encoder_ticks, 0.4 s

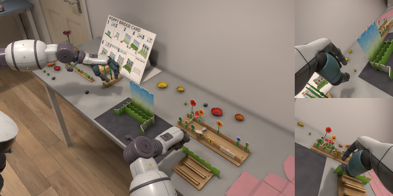R joints 90 35 -60 124 9 -85 63, 767 -23 73, 45 4 -89, 89 6 46, 0, tips 24 60 149, 30 93 155, 8 54 93. L joints 68 95 -34 113 95 -27 -2, 708 484 148, 36 -14 -92, -86 33 -38, 26, tips 22 -34 153, 30 -81 155, 5 -81 154. Torso joints 290. Base. Camera 322 -577 922, 37 67 -64, 85 -52 -4
3069,2442,1366,3456,2151,1080,2770,0,24,60,149,30,93,155,8,54,93,2826,3130,1658,3333,3129,1736,2027,26,22,-34,153,30,-81,155,5,-81,154,290,0,0,2048

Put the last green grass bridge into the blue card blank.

3049,2544,1403,3441,2207,1196,2743,0,24,60,148,30,93,155,8,54,93,2826,3129,1659,3332,3128,1734,2027,26,22,-34,153,30,-81,154,5,-81,154,290,0,0,2048
